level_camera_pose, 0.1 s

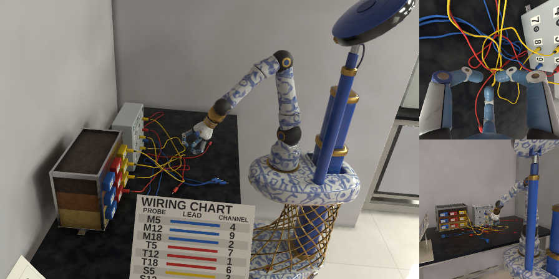R -25 890 1434, -52 85 -4, -50 -27 82, 25, tips 0 -20 133, 18 10 133, -17 10 133. Base. Camera 990, 4 50 86, 100 -7 0
R494723609448585496450473582025t500500500i500500500m500500500 B500500500

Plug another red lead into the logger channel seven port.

R498724614448585509472473592024t500499500
